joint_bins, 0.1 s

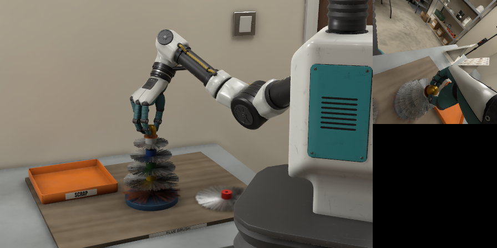R joints 49 35 69 66 -110 -66, 537 -396 983, 0 1 -100, 34 94 1, 22, tips 14 28 124, 24 65 125, 6 64 125, -11 42 56, -22 42 51. Torso joints 358. Base. Camera -97 1001 1468, 34 -89 -29, -93 -36 0

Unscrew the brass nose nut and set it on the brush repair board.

119 132 142 129 140 149 63 128 124 128 128 130 128 128 130 128 128 128 128 128 128 128 128 128 128 128
